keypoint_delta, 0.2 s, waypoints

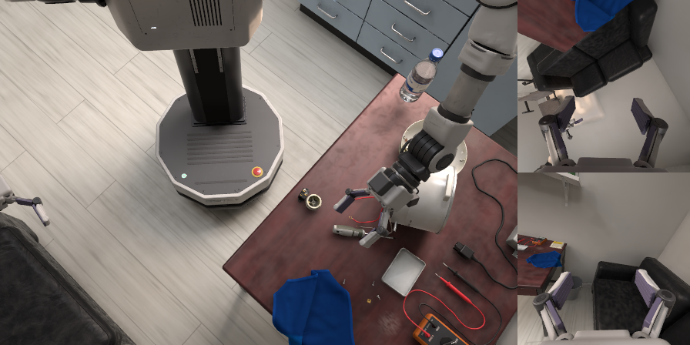R -446 780 134, 63 7 -78, -73 -30 -62, 96. L 194 840 172, -65 49 -57, 37 -45 -81, 88. Camera 1139, 1 95 33, 100 -1 0

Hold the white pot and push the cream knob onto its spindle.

R500500500500500500500499500 L488502499500534515531532517
